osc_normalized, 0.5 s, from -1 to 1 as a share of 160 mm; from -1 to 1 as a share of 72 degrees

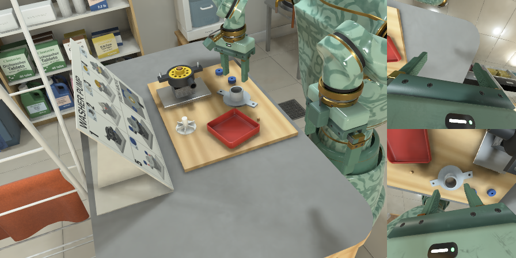R 410 -54 104, -1 0 -100, 50 -86 0, 58. L 392 365 169, 0 0 -100, 0 100 0, 110. Base. Camera 736 750 658, -16 -74 -66, -94 31 -11

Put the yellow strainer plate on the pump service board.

[0.383, -0.258, 0.339, 0.003, -0.002, 0.000, 0.11, 0.000, 0.000, 0.000, 0.000, 0.000, 0.000, -1.00, 0.000, 0.000, 0.000]
